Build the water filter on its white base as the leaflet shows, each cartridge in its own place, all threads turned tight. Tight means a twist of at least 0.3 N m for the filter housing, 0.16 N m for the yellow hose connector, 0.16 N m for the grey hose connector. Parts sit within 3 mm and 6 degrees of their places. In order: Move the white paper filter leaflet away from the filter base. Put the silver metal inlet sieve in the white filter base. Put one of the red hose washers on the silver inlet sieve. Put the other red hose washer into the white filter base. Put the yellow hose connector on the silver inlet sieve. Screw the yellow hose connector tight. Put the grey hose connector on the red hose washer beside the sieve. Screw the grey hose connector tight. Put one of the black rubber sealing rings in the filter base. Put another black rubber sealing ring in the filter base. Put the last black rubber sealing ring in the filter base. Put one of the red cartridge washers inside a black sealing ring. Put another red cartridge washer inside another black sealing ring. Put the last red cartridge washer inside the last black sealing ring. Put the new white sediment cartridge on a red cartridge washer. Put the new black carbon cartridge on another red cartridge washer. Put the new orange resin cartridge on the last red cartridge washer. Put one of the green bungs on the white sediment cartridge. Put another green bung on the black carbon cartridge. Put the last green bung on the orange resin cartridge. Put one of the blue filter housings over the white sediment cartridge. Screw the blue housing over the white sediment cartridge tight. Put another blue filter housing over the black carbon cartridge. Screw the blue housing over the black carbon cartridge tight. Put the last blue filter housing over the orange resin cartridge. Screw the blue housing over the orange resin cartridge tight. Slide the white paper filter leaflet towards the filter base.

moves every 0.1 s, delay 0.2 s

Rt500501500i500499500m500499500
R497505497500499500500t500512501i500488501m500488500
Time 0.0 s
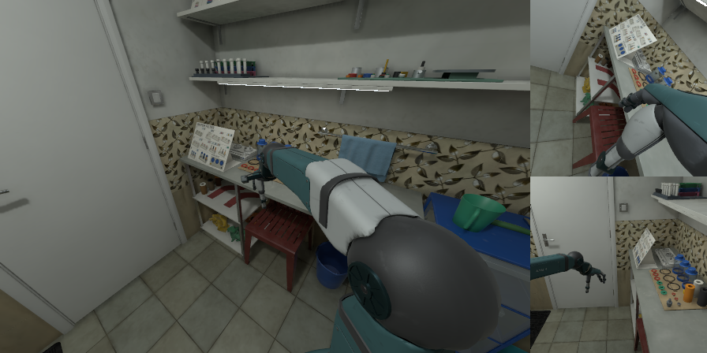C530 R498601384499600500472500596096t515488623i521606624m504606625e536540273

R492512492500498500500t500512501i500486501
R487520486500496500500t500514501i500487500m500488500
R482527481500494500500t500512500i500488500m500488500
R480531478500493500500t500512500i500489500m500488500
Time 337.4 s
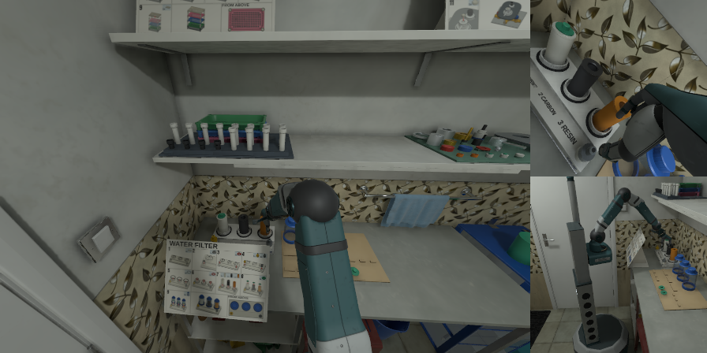C530 R507669411500600501482499598033t515514624i515579625m506544574e527558319

R553509481500510500500
R553508481500510499500
R553509481500511499500
R553509481500511500500
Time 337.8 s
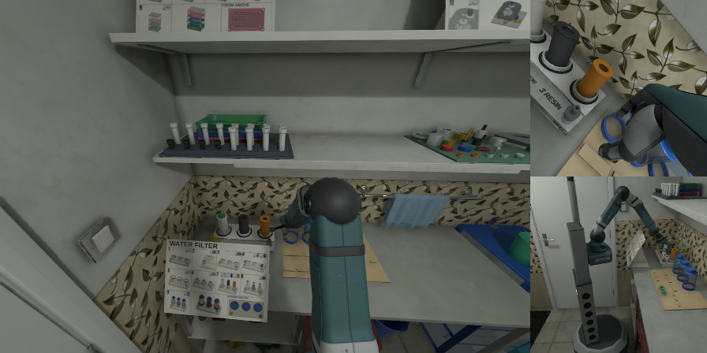C530 R529673403500600501497499600033t515514624i515579625m506544574e535555316

R553509481499511500500
R553509481499512500500
R553510481500512499500
R553511481500512499500
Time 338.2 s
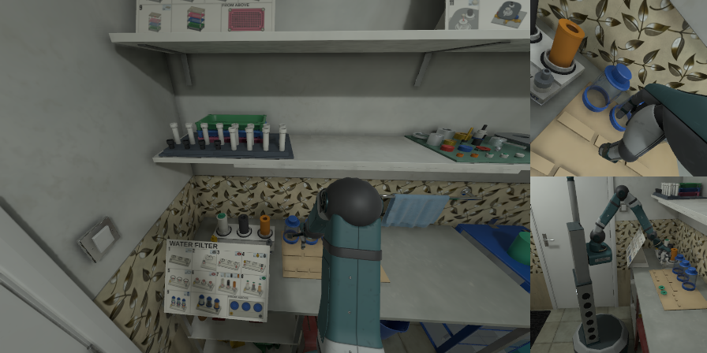C530 R551677394499600500514500599033t515514624i515579625m506544574e543553314

R553512480500512499500
R553512481500512499500
R552512481499512500500
R551514481499512500500
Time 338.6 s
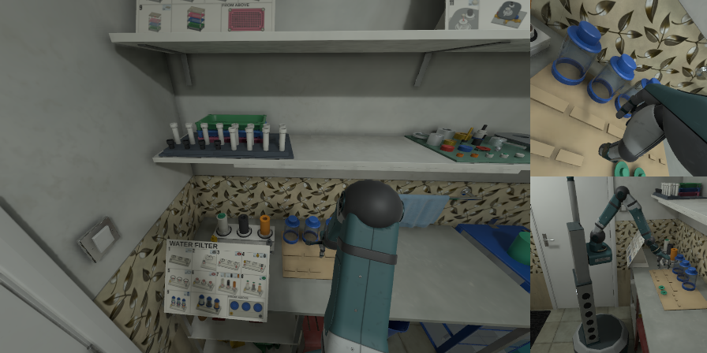C530 R573682386500600501532500595033t515514624i515579625m506544574e551554314

R544517483500510499500
R534519487500508499500
R522518492
R512516496500502499500
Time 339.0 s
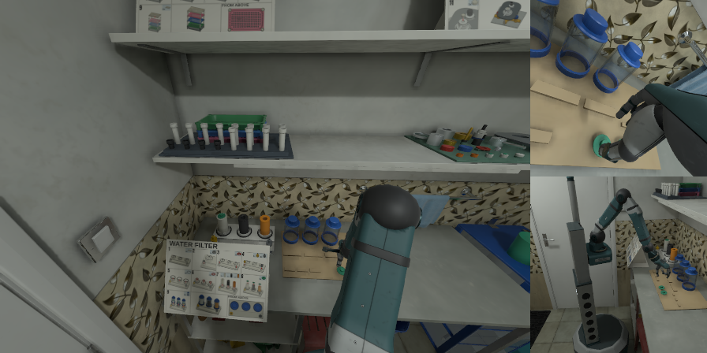C530 R591689379500600500547500588033t515514624i515579625m506544574e561558315

R506510498
hold
hold
hold
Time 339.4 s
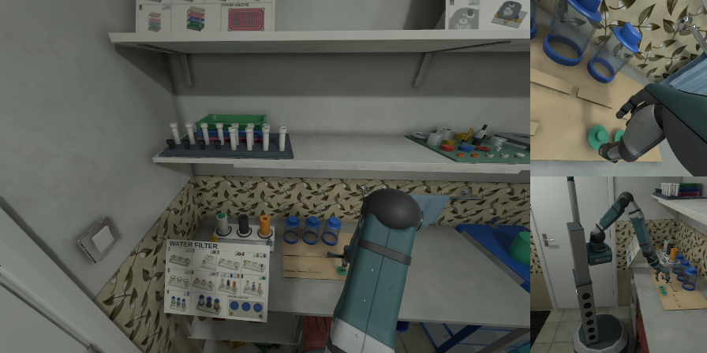C530 R596694378500600500550500587033t515514624i515579625m506544574e566562318

R500511499
R500522499
R500525500
R500522500
R500516500
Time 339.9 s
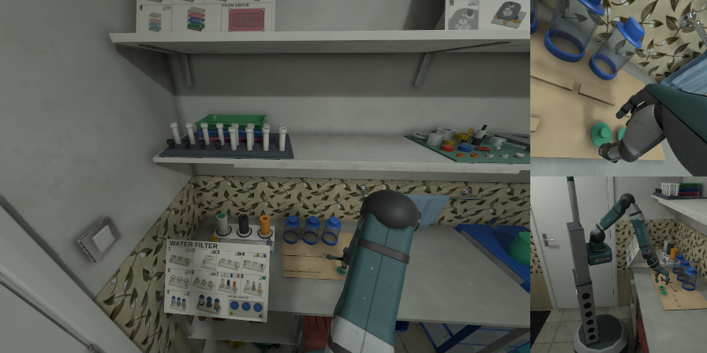C530 R596699378500600500550500587033t515514624i515579625m506544574e568565321

R500511500
R500505500
hold
hold
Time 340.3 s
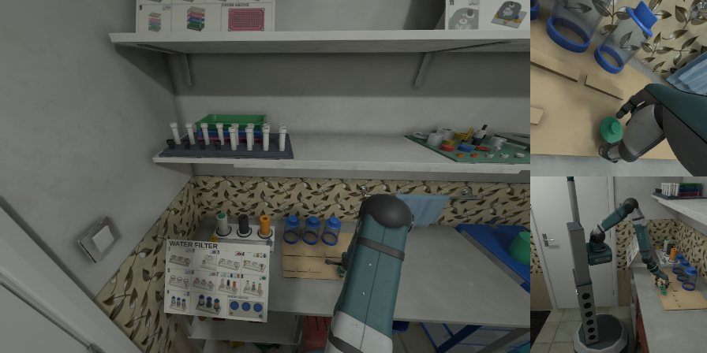C530 R596706378500600500550500587033t515514624i515579625m506544574e570571325

Rt500505500i500495500
hold
Rt500505500i500495500
Rt500504500i500495500
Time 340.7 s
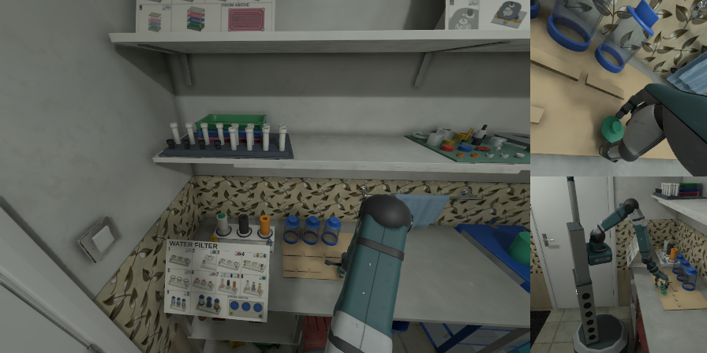C530 R596707378500600500550500587031t515515624i515578625m506544574e570571325

Rt500499500i500499500
Rt501503499i501496499m500500499
Rt501505499m500500497
Rt500507499i500495499
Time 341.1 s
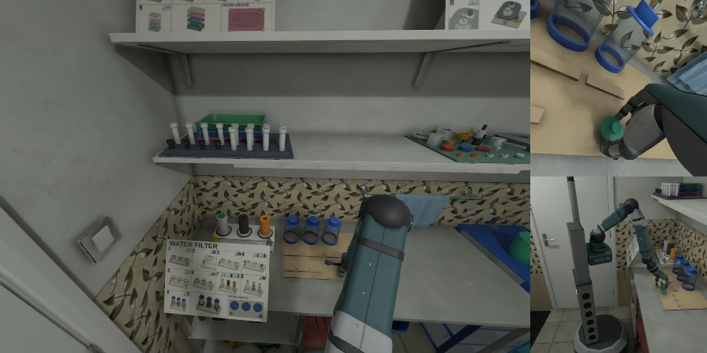C530 R596707378500600500550500587026t515517625i515574625m506544574e570571325

Rm500500497
Rt500505500m500500497
Rm500500497
Rm500500497
hold
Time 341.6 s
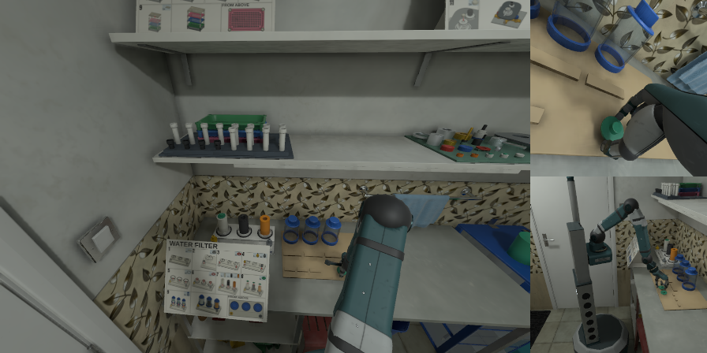C530 R596707378500600500550500587025t515519624i515573625m507544570e570571325

R500495500
R499486500
R495478502500499500500
R487474506500497500500
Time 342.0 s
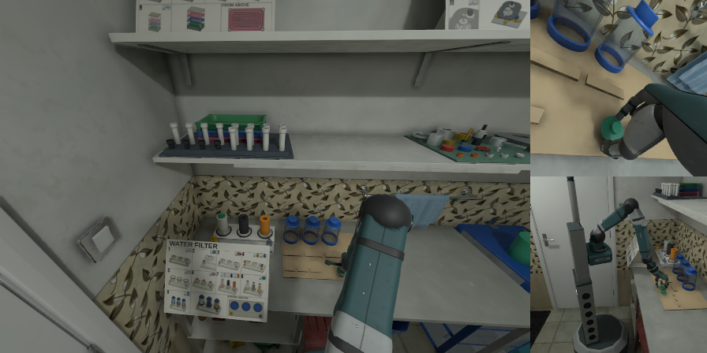C530 R596706378500600500550500587025t515519625i515573625m507544567e570570325

R476475511500494500500
R464477517500491500500
R456479520500489500500
R453480522500489501500
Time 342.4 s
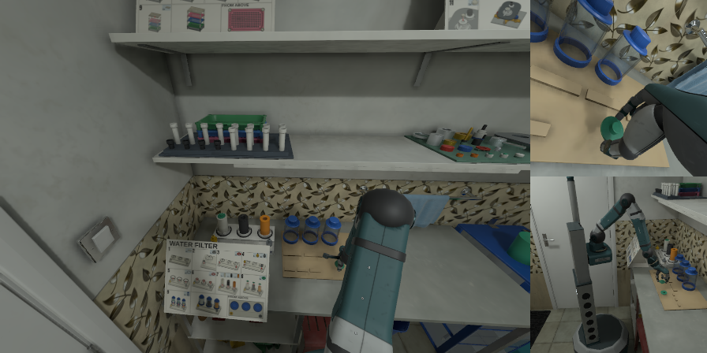C530 R591696380500600500545500589025t515519625i515573625m507544567e564563320

R452482522500489501500
R451483523500488500500
R450483523500488500500
R449484523500489501500
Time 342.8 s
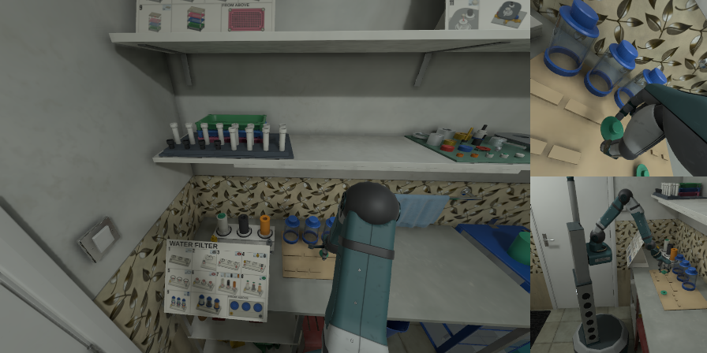C530 R572687389500600500530500595025t515519625i515573625m507544567e553558318

R449484523500489501500
R449484522500489500500
R449485522500489500500
R449485522500490500500
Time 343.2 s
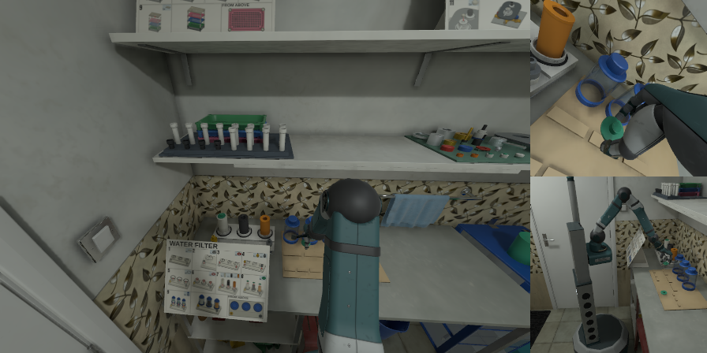C530 R551680398500600500513500599025t515519625i515573625m507544567e544556318

R450485522500490501500
R450485522500491501500
R449485522500491500500
R449486522501491500500
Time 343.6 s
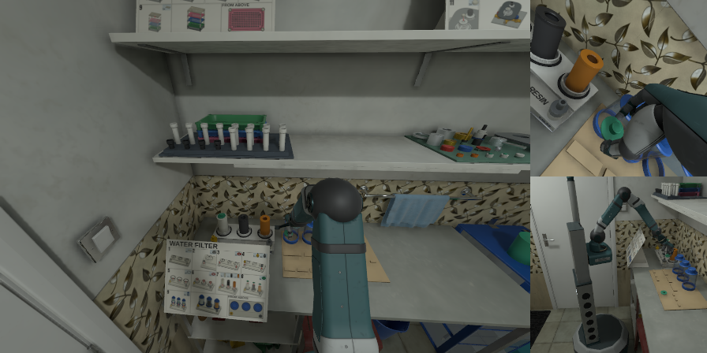C530 R533674407500600500499500600025t515519625i515573625m507544567e536556319

R450486522501491500500
R450486522500492500500
R450487521500492501500
R449487521501493501500
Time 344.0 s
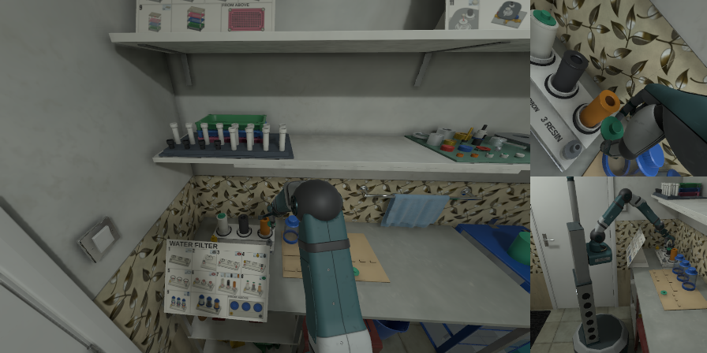C530 R509667418500600500483500599025t515519625i515573625m507544567e529559322

R451489521501493501500
R454491520500493500500
R460495517500495500500
R468501514501496501500
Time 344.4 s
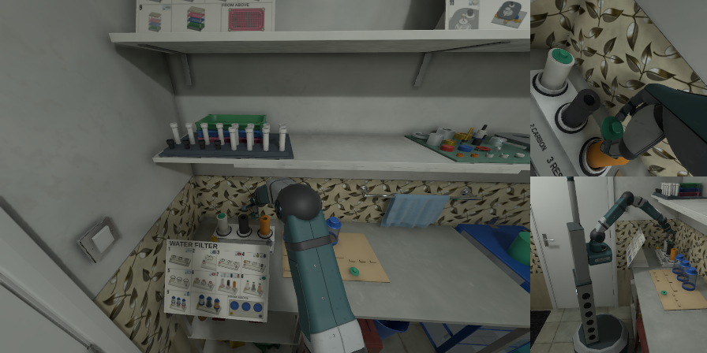C530 R488661427500600500472500596025t515519625i515573625m507544567e521565327

R477507509501497501500
R487512505
R494511502
hold
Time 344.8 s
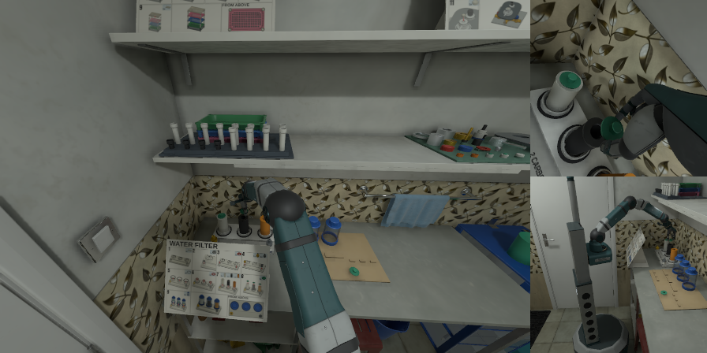C530 R474662433500600500466500594025t515519625i515573625m507544567e515573332

R500501500
hold
hold
hold
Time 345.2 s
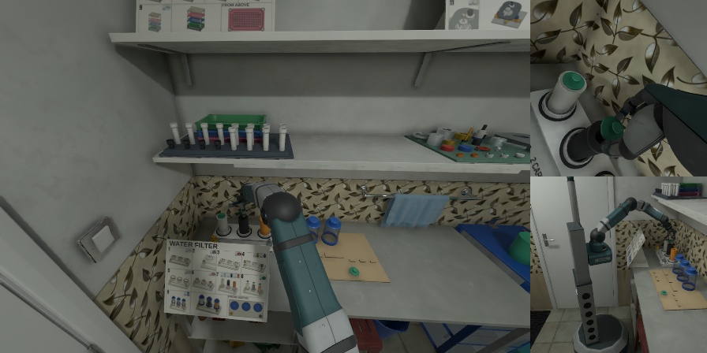C530 R472664434500600500466500594025t515519625i515573625m507544567e514575333

R501505500
R501511500
R501513500
R500510500
R500507500
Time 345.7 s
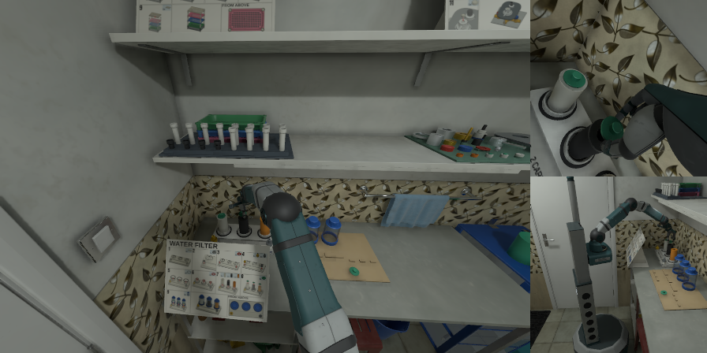C530 R472667434500600500466500594025t515519625i515573625m507544567e513576334

R500505499t500504499i501497500m500500499
R500503500t500501500i500499500m500500499
Rt500499500i500501500m500500501
Rt500496500i500503500m500500501
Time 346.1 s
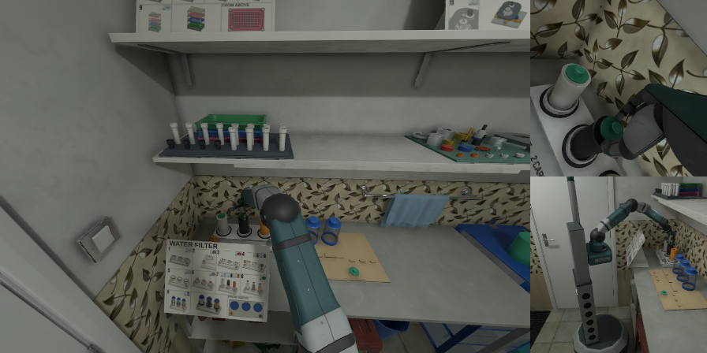C530 R472670434500600500466500594025t515519625i515574625m507544567e513577334

Rt500495500i500504500
hold
Ri500502500m500500503
Ri500502500m500500505
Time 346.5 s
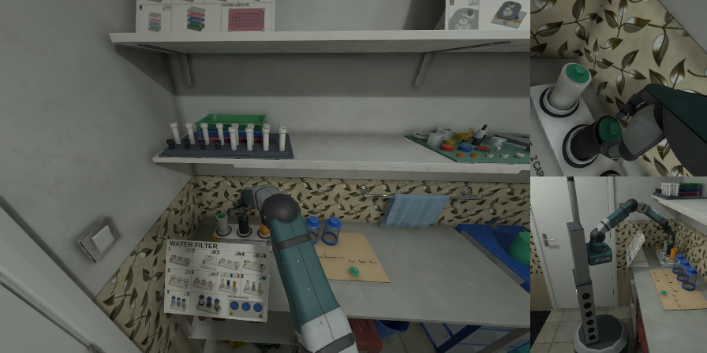C530 R472671434500600500466500594030t514515624i515577625m507544567e513577334

Rt501500500m500500505
Rm500500504
hold
hold
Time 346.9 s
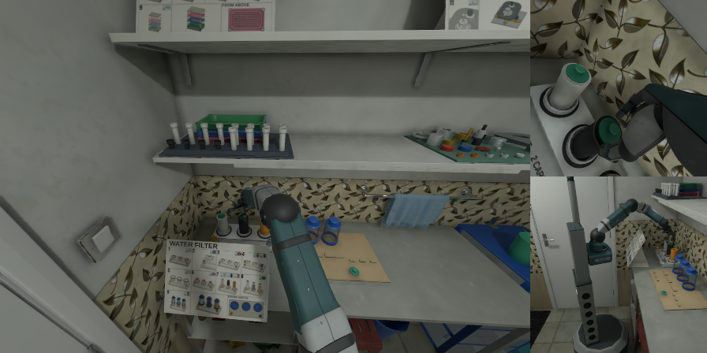C530 R472671434500600500466500594033t515513625i515579625m507543572e513577334

R501490499
R503480498
R510480496500501500500
R519485493500502500500
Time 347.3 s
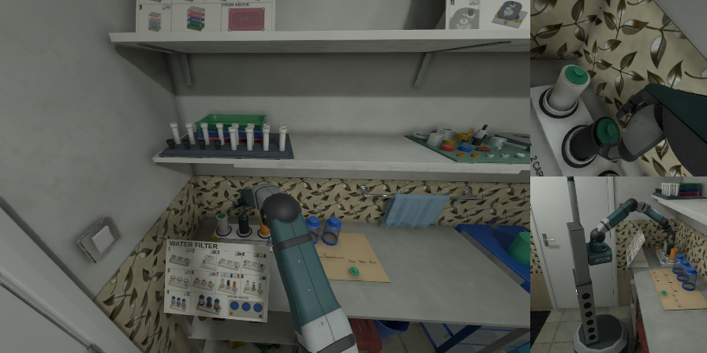C530 R473668434500600500466500594033t515513625i515580625m507543574e513577334

R530492488500504500500
R540498483499506500500
R547502481499507500500
R549505480500507500500
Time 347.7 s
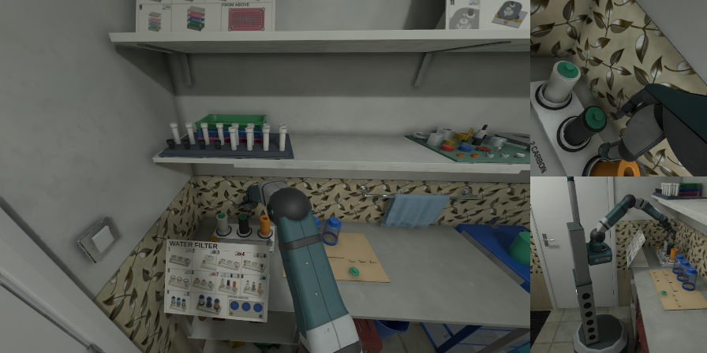C530 R483663429500600501470499595033t515513625i515580625m507543574e517569329

R550507480500507500500
R551507480499508499500
R551507481499508500500
R551508481500509500500
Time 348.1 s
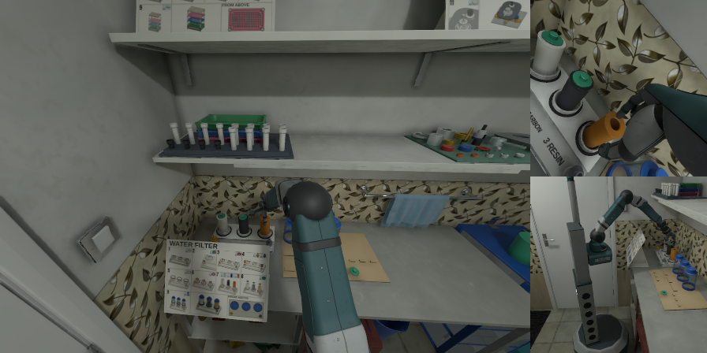C530 R504665421500600501481499598033t515513625i515580625m507543574e526561324

R551509480500509500500
R551509480499509499500
R551509480499509499500
R551510480499510500500
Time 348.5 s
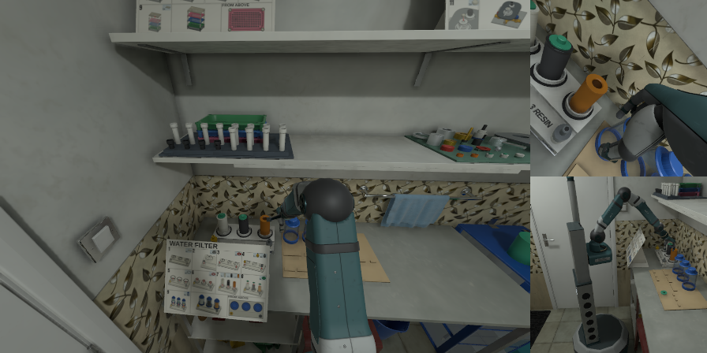C530 R525668412499600501495499600033t515513625i515580625m507543574e533557319

R551509480500511500500
R552509480500510499500
R552509479500510499500
R552510479500511500500
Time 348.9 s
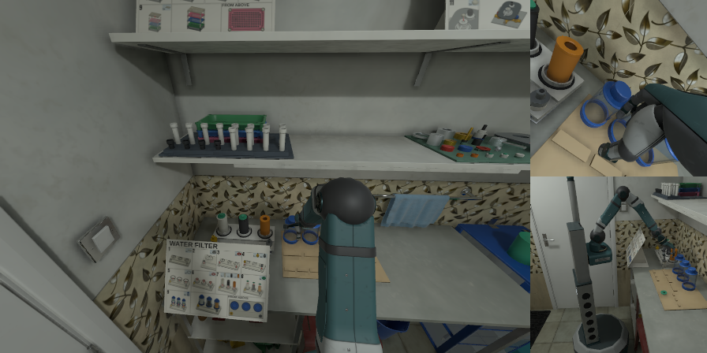C530 R546672403499600500510500599033t515513625i515580625m507543574e541555316

R551510480500512500500
R552510480499512500500
R552510479499511500500
R552511479500511499500
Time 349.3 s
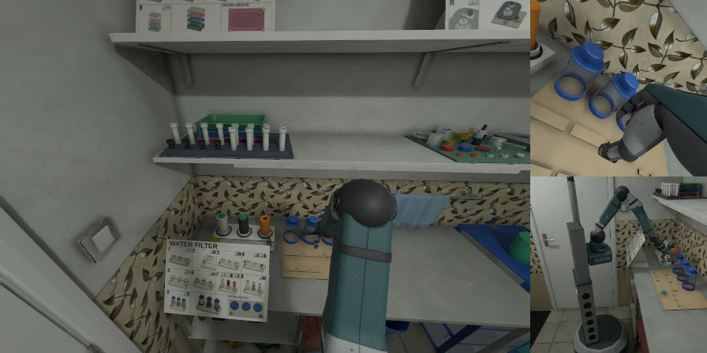C530 R567677395499600501527500596033t515513625i515580625m507543574e549554314

R552512479500511499500
R551512479500512500500
R550513479500512500500
R548514480500511499500
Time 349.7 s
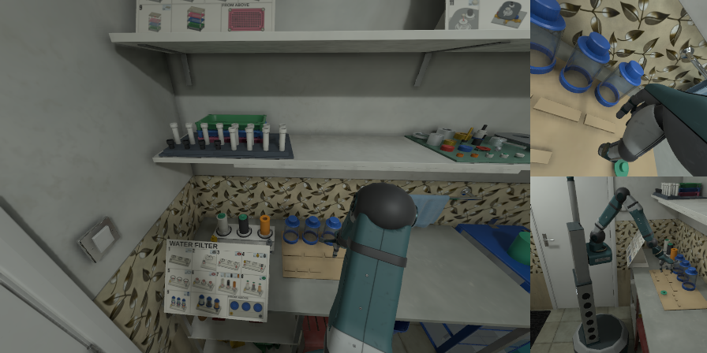C530 R589682386500600500543500590033t515513625i515580625m507543574e558556314

R541517483500509499500
R532519487500507499500
R520518491
R511516495500502499500
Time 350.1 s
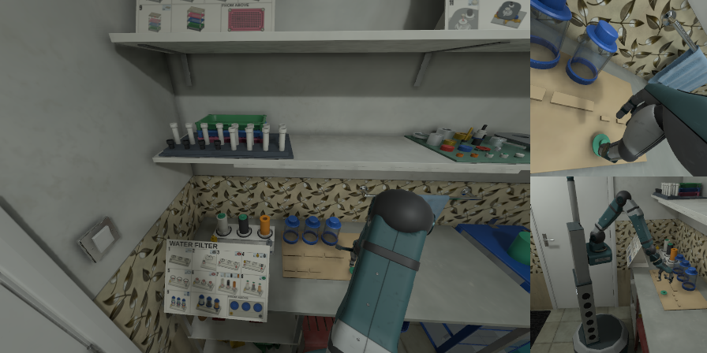C530 R607689379499600500556500583033t515513625i515580625m507543574e567560314

R505510497
R502503499500500500500
hold
hold
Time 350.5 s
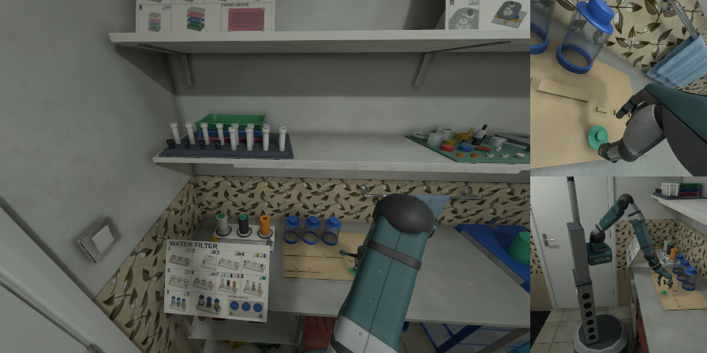C530 R611694377500600500559500581033t515513625i515580625m507543574e572565317

R500511499
R500522499
R500525500
R500522500500500500500
R500516500
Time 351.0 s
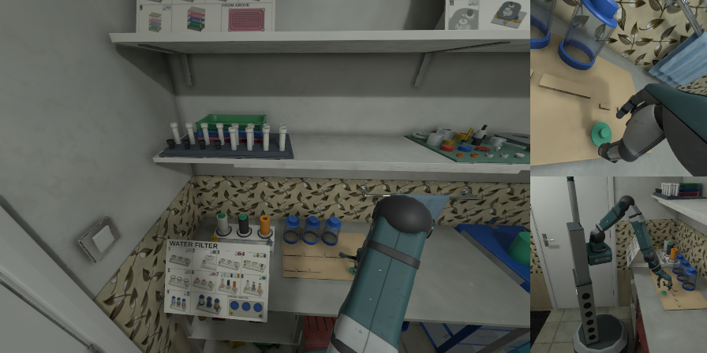C530 R611697377500600500558500581033t515513625i515580625m507543574e574568319

R500511500
R500505500
hold
hold
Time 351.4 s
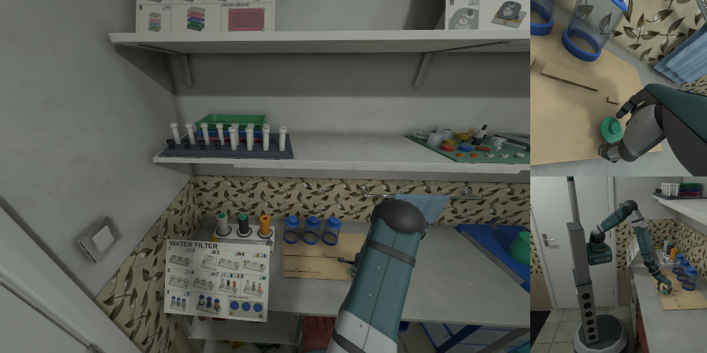C530 R611706377500600500558500581033t515513625i515580625m507543574e577573323

Rt500505500i500495500
hold
Rt500505500i500495500
Rt500504500i500495500
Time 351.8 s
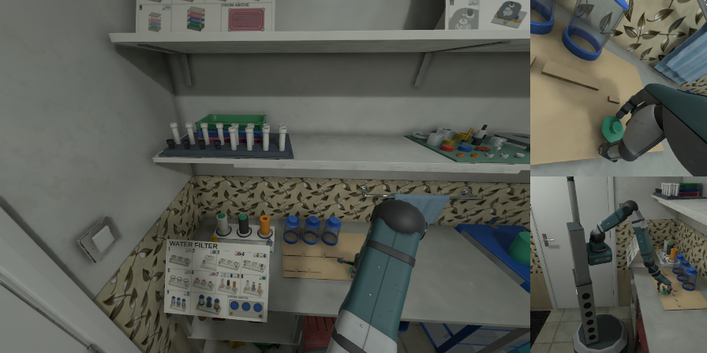C530 R611707377500600500558500581029t515516625i515577625m507543574e577573323

Rt500504500
Rt500502500i501498500
Rt500505499i501496499m500500497
hold
Rt500506499i500494499m500500497
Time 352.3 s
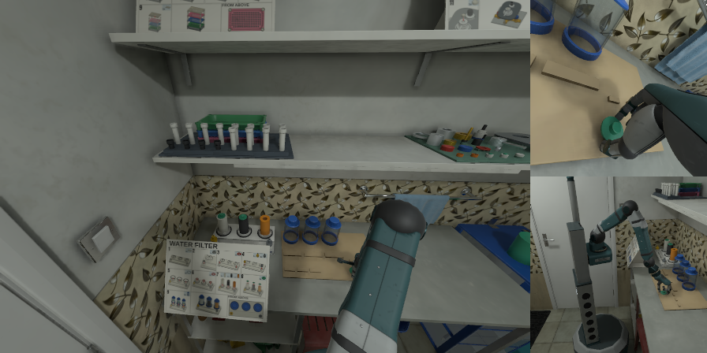C530 R611707377500600500558500581025t515518625i515574625m507543574e577573323

Rm500500497
Rm500500497
R500498500m500500497
R500490500
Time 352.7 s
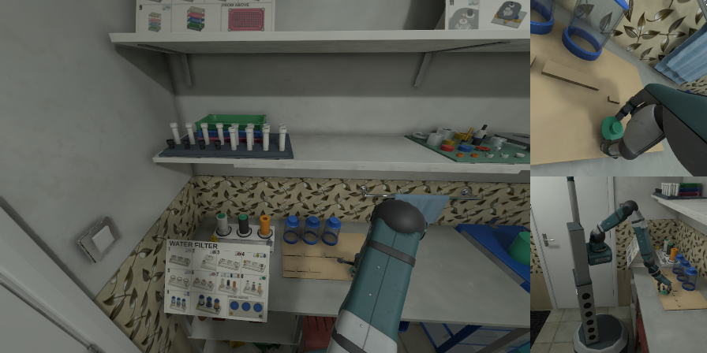C530 R611707377500600500558500581024t515519624i515573625m507544570e577573323

R498482501
R491476504500498500500
R483474508500496500500
R472474514500493500500
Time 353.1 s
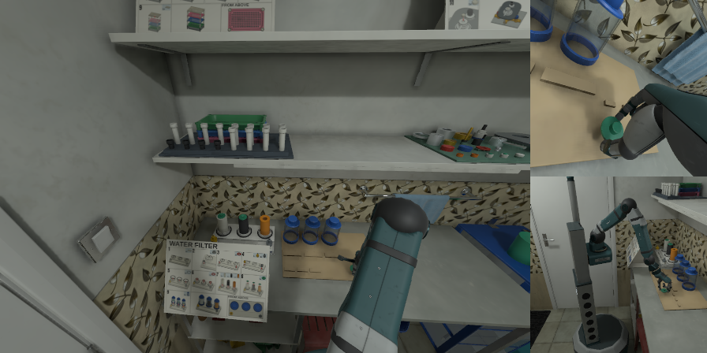C530 R610701377500600500558500581024t515519624i515573625m507544567e575570321

R461476518499491500500
R456478521500489500500
R454479523500489500500
R452480523500489501500
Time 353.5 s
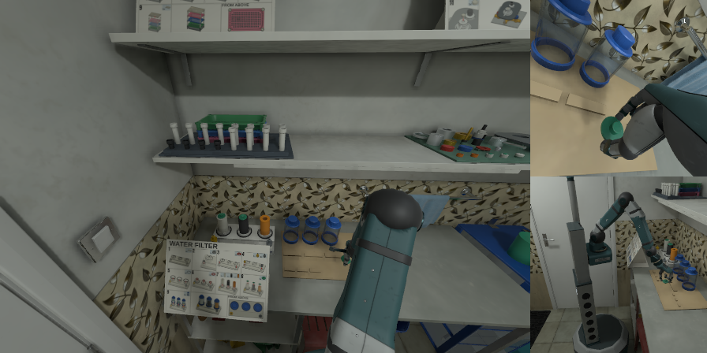C530 R597690383500600500548500588024t515519624i515573625m507544567e566562318

R452480523500489501500
R452481523500489501500
R451482524500489501500
R451482524500489500500
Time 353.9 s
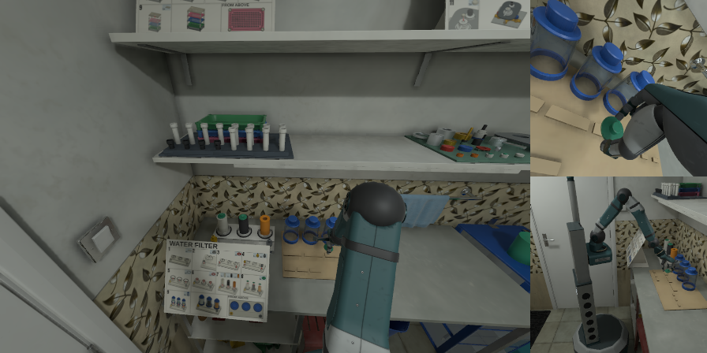C530 R578681393500600500533500594024t515519624i515573625m507544567e556557317

R451483523500489500500
R452483523500490501500
R451483524500490501500
R451483524500490500500
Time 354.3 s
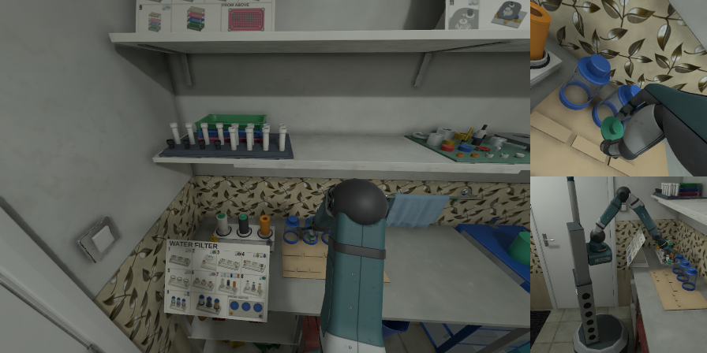C530 R558674403501600500517500599024t515519624i515573625m507544567e547555316

R451484524501490500500
R451485524501491501500
R452485525500491501500
R452486526500491500500
